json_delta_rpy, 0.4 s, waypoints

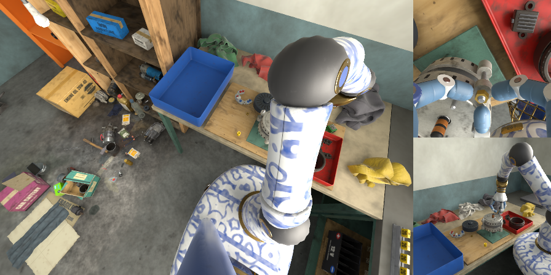R 439 3 137, -3 10 -99, -85 -52 -2, 23, tips 0 -19 133, 17 10 133, -17 9 132. Base. Camera -7 180 710, 35 19 -92, 48 -88 0

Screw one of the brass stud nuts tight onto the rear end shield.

{"arm": {"position": {"x": -0.3, "y": -0.3, "z": 2.2}, "rotation": {"roll": -0.9, "pitch": -5.6, "yaw": 55.8}, "thumb": {"thumb_x": 0.0, "thumb_y": 0.5, "thumb_z": -0.9}, "index": {"index_x": -0.4, "index_y": 0.4, "index_z": 0.3}, "middle": {"middle_x": -0.1, "middle_y": 0.1, "middle_z": -0.1}}, "base": {"forward": 0.0, "left": 0.1, "turn_left": 0.0}}
